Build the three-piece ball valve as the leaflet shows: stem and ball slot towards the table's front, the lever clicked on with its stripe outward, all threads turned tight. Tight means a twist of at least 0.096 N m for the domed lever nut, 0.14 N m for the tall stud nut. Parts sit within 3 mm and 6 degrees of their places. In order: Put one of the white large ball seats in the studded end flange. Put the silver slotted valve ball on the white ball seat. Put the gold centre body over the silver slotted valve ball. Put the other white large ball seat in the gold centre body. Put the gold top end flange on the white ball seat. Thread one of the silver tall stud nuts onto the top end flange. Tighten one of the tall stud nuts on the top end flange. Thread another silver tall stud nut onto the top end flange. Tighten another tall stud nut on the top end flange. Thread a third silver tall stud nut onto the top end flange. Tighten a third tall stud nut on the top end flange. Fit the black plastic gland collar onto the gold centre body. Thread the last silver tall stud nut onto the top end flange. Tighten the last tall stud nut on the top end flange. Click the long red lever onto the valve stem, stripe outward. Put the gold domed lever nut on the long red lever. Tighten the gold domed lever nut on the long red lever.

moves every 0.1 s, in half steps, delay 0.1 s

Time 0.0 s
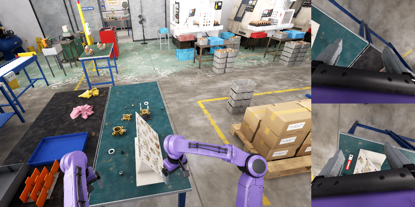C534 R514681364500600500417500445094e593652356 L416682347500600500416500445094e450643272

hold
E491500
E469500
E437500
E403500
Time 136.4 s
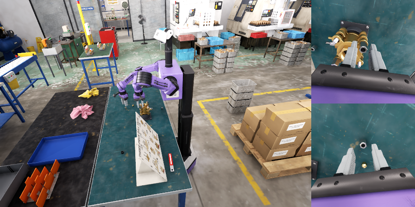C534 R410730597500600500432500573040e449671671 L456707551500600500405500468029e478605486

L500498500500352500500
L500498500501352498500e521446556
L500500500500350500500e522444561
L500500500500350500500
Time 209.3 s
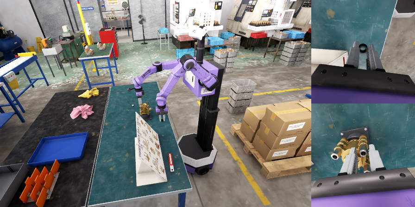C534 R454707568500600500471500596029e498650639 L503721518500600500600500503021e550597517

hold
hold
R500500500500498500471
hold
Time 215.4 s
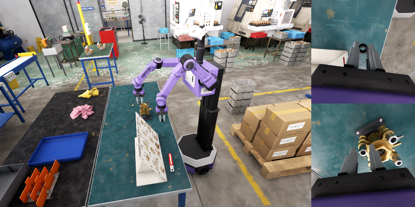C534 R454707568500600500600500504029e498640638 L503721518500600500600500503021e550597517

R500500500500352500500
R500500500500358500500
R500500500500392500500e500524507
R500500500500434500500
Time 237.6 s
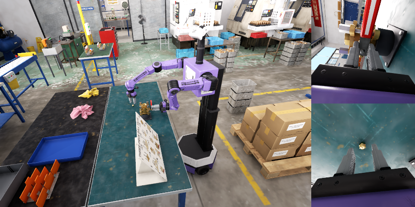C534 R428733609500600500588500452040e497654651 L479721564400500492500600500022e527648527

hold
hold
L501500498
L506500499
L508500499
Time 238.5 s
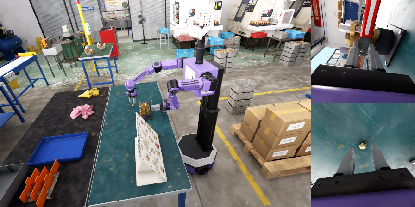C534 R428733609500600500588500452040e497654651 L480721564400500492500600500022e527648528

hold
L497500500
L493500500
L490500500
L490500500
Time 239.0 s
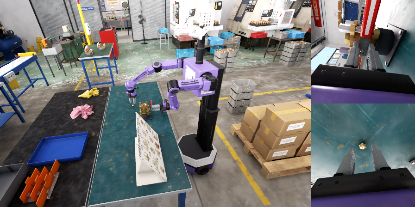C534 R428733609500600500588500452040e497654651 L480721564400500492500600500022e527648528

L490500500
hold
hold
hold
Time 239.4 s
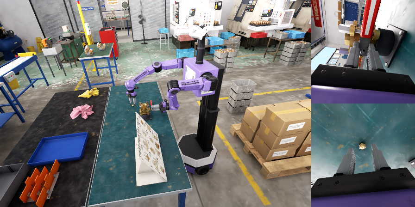C534 R429733609500600500588500452040e497654651 L479721564400500492500600500022e527648527

hold
L498500499
hold
hold
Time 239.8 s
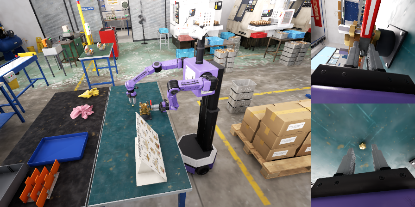C534 R428733609500600500588500452040e497654651 L479721564400500492500600500022e527648527

hold
L496500499
hold
hold
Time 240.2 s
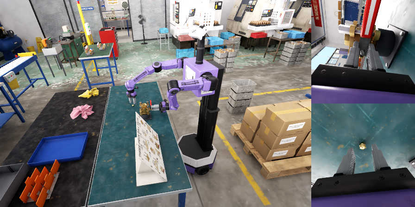C534 R428733609500600500588500452040e497654651 L479721564400500492500600500022e527648527

hold
hold
L494500498
L491500498
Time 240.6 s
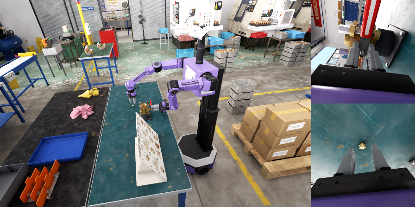C534 R428733609500600500588500452040e497654651 L479721564400500492500600500022e527648527

L488500499
L484500498
L481500498
L477500497
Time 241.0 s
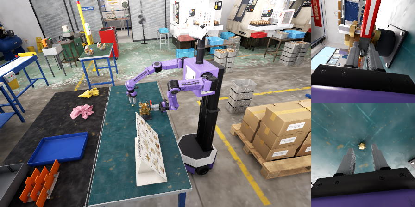C534 R429733609500600500588500452040e497654651 L479721564400500492500600500022e527648527

hold
L475500496
hold
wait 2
L480500497
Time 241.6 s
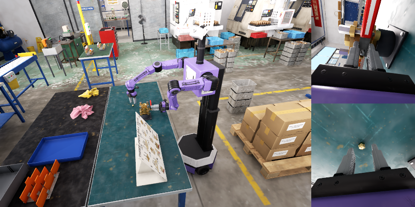C534 R429733609500600500588500452040e497654651 L478721564400500492500600500022e527648527

L485500496
L491500498
L497500498
L501500498
L503500500
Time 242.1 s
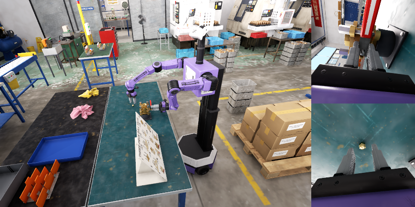C534 R428733610500600500588500452040e497654651 L478721564400500492500600500022e527648527

hold
L503500500
hold
hold
R498502499500476500500
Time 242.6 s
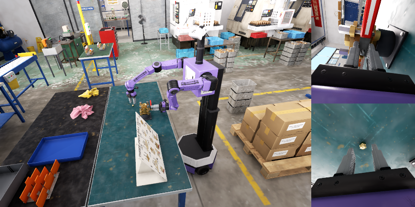C534 R428733610501600500588500452040e497654651 L478721564400500492500600500022e527648527

R498504496500450500500
R498504496500426500500
R500504497500416500500
R500502500499412502500 L506500499
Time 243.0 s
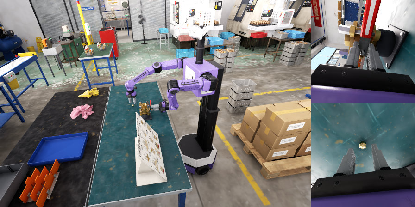C534 R428734609501600500598499482040e497655650 L478721564400500492500600500022e527648527

R502502501499410502500
R500500500500410500500
R500500500500414500500
R501508498500430500500e502516497
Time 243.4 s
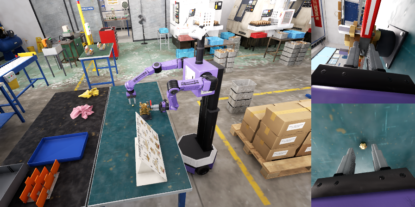C534 R428734609501600500595499532040e497656650 L478721564400500492500600500022e527648527

R501520498500448500500
R500534500
R500542500502486501500
R501536498
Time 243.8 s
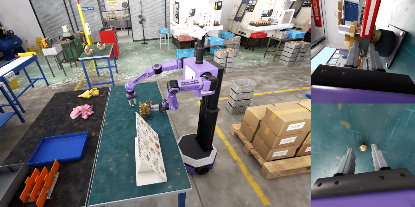C534 R427739609501600500585499552040e498659648 L478721564400500492500600500022e527648527

R503528500
hold
R501506498499500502460 L506500499500502500514
R501502498
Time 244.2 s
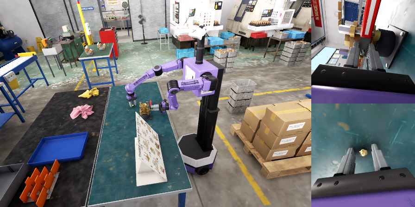C534 R428743609500600500585499553023e498661646 L478721564400500492500600500022e527648527

hold
hold
hold
hold
hold
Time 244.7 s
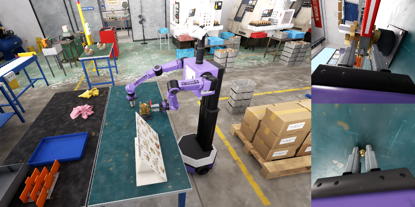C534 R428743609500600500585500553016e498661647 L479721564400500493500600500036e527647527

hold
R500484500 L510500500
R502468501500498500500 L522500501
R516450505501486506500 L540500503
R537442511501474511500e495440602 L556500503
R565440517503456520500e504434636 L561496486
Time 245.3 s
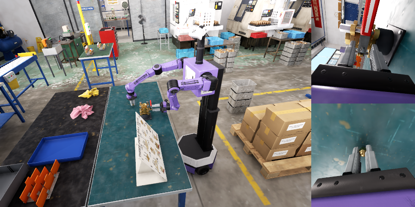C534 R428738609498600500583501556016e497655654 L483721564400500493500600500036e527647530

R589442523502440527500 L558490464
R607444524506428532500 L546484427
R619444523510420536500 L531480390
R623444521516418538500e548460618 L523478359
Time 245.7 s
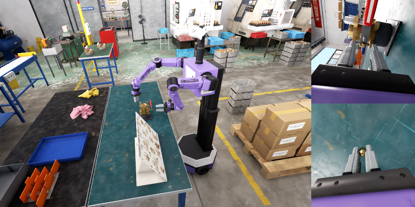C534 R442729613482598500560511579016e501645678 L491719558400500494500600500036e527642531

R621444520522416537500 L520482342e512460429
R613446514528418539500 L521486337
R601448507531420542500 L524488337
R589452495536422542500 L524488337
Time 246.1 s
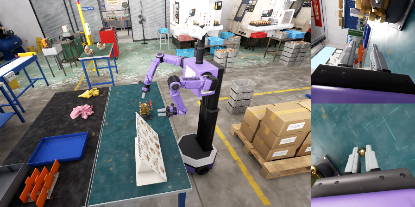C534 R461720616462592499516508598016e509641693 L495716533400500494500600500036e529636519

R578454484540424543500 L524488337
R565458471544426544500 L524488354
R552460462546430545500e482484468 L519490383500498500500
R539464449549434548500e467486442 L514492423
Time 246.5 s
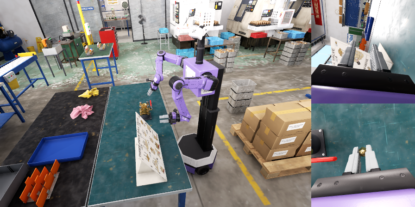C534 R473712613441581497474485595016e509638693 L499714508400500494500600500036e532633510

R528466441552438547500e459484416 L506496459
R522470431556442548500e452482395
R517474425559446551500e453484374
R519484419562450550500e458490354
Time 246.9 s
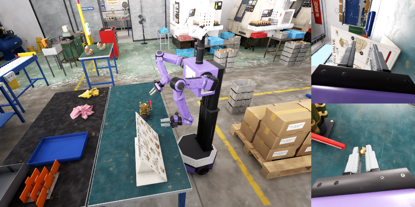C534 R478707604423564495453450572016e502635678 L500714501400500493500600500036e533633508

R520496415564454551500e465504345
R523508411567460551500e477522333
R525522408569464551500e491544327
R527536402571470552500e505562325
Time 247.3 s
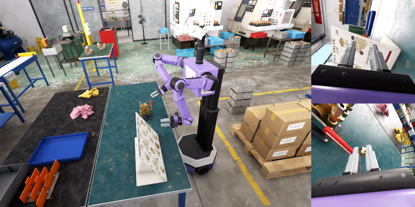C534 R481706590410542494458416536016e497637652 L500714501400500493500600500036e533633508

R531550398573474553500e521580327
R536558394574478554500e542592333
R539564394575482553500e560600347
R527556405566488545500e560590382
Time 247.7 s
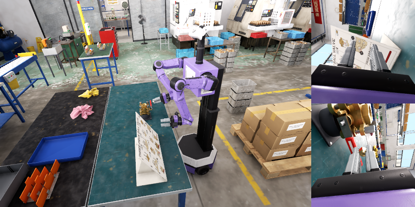C534 R485714574402517493484402493016e502651624 L500714501400500493500600500036e533633508

R504540430546492532500
R488522460527496518500
R484510485
hold
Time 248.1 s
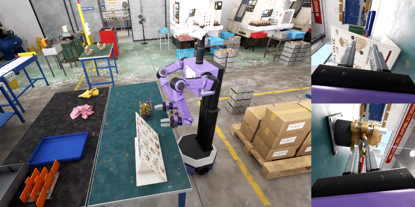C534 R486721563400500491503406467016e509659614 L500714501400500493500600500036e533633508

R494500501502500501500
hold
hold
R494500498500502500500
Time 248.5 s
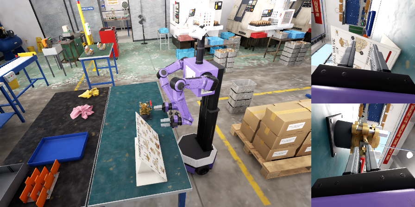C534 R485721563400500490503406466016e509658614 L500714501400500493500600500036e533633508

R490500497
R482500497
R481500498
R484500498
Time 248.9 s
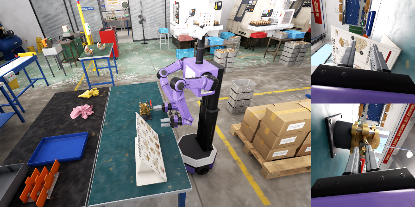C534 R484721562400500491503406466016e509658614 L500714501400500493500600500036e533633508

R488500499
R491500498
hold
hold
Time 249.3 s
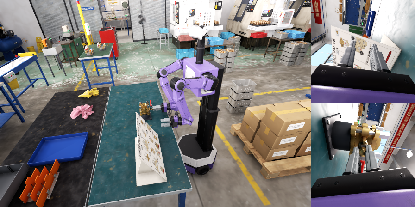C534 R482721562400500492503406466017e509657614 L500714501400500493500600500036e533633508

hold
R498500499454500495500e492516517
R498500499408500492500
R498500499370500489500e483546545
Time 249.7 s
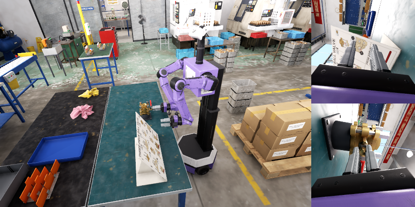C534 R482721562400500492502403476016e508659615 L500714501400500493500600500036e533633508

R498500499356500488500
R498500499351500487500e486554555
R498500499351500487500
R500500500351500487500
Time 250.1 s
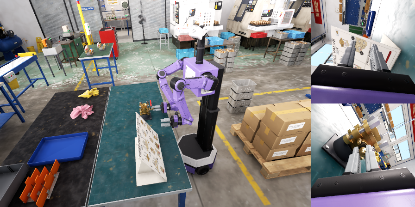C534 R482721562400500492496414551016e506667623 L500714501400500493500600500036e533633508

R500500500351500487500e499556550
R500500500351500487500
R500500500351500487500
R500500500351500487500e512556544
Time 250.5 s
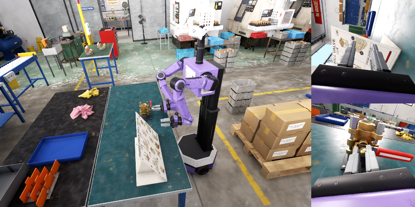C534 R482721562400500492492481598016e506675631 L500714501400500493500600500036e533633508

R500500500351500487500
R500500500353500488500
R500500500353500488500e510532523
R500502500353500488500e504512508
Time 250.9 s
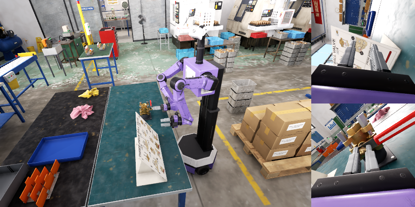C534 R482721562400500492493559580016e508683637 L500714501400500493500600500036e533633508

R500502500353500488500e500502500
R500502500351500487500e500500500
R500502500356500488500e500500500
R500502500376500488500e500500500
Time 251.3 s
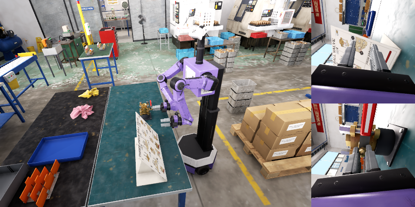C534 R481721562400500492499599511016e508684637 L500714501400500493500600500036e533633508

R500502500405500490500e498498499
R500502500441500495500
hold
hold
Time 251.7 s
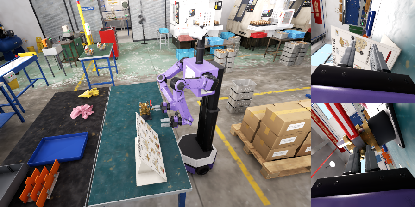C534 R481721562400500492503592460016e508684637 L500714501400500493500600500036e533633508

hold
hold
R500502500501500498513
hold
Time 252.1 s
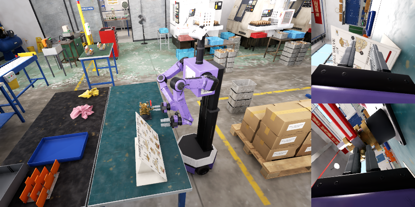C534 R481721562400500492503590458021e508684637 L500714501400500493500600500036e533633508

hold
hold
R500498500507500500500
R500498500545500504500
R500498500590500508500
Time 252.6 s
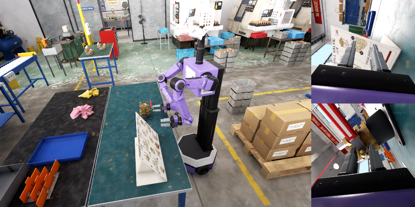C534 R481721562400501492504591460029e508683637 L500714501400500493500600500036e533633508

R500500500627500512500
R500500500643500514500
R500500500647500512500
R500500500647500512500
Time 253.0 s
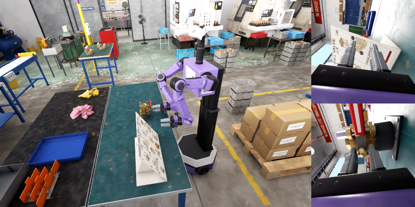C534 R481721562400500492498597525029e506675630 L500714501400500493500600500036e533633508

R500498500647500512500e497442455
R500500500649500513500
R500500500649502513500
R500500500649502513500e512446449
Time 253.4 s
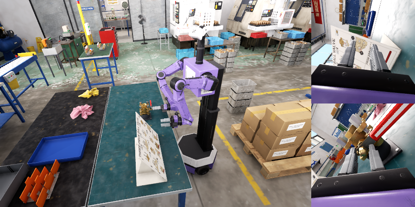C534 R482721562400500491492547588029e506666622 L500714501400500493500600500036e533633508

R500498500647502512500
R500498500647500512500e514454458
R500498500647500512500
R499500502649500513500e510478477
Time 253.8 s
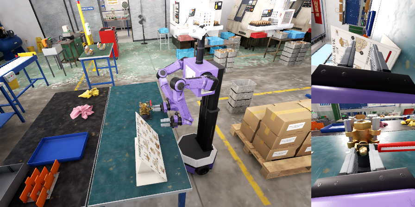C534 R481721562400500492492467594029e508658615 L500714501400500493500600500036e533633508

R499500502649500513500e506490489
R500500500649500513500e500502500
R500500500647500512500e499502502
R500500500647500512500e500502500
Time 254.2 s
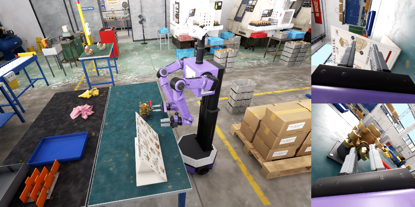C534 R481721562400500492497408539029e509657613 L500714501400500493500600500036e533633508

R500500500649500513500e499498502
R500500500641500513500e501498498
R502500501607500509500
R500500500566500505500
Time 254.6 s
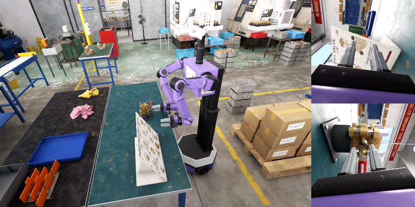C534 R481721562400500492504408460029e509656613 L500714501400500493500600500036e533633508

hold
hold
hold
R500500500500500500471
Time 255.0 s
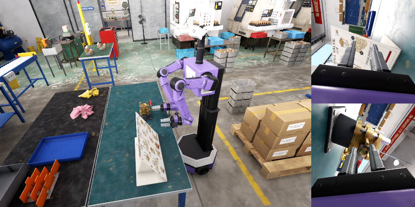C534 R481721562400500492505418443029e509656612 L500714501400500493500600500036e533633508

hold
hold
R502500501
R502500501493500500500
R502500501454500495500e493512512
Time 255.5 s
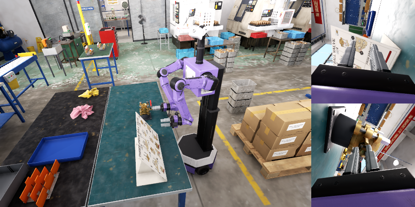C534 R481721562400500491505418443016e509655612 L500714501400500493500600500036e533633508

R502500501410500492500e487528527
R502500501373500488500
R502500501359500487500e483548545
R502502501353500488500
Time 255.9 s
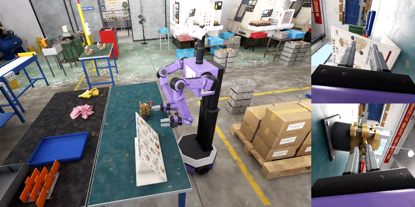C534 R481721562400500491501401487016e507660617 L500714501400500493500600500036e533633508

R502502501351500487500e487558553
R502502501351500487500
R502502501351500487500
R502504501351500487500e499560550
